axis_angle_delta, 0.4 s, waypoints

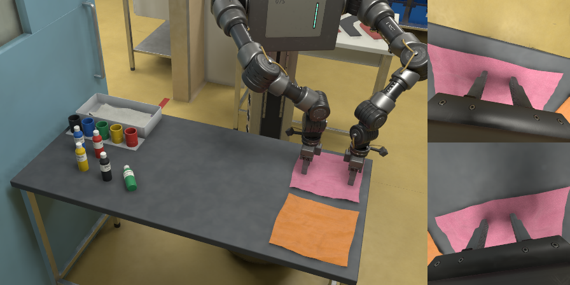R 437 33 15, 0 0 -100, -91 41 0, 46. L 508 191 15, 0 0 -100, 91 -41 0, 46. Base. Camera 1736 -436 1142, -79 7 -61, 8 100 1

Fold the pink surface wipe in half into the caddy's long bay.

right position: -0.1 0.0 -0.6
left position: 0.0 0.0 -0.4
base: 0.0 0.0 0.0
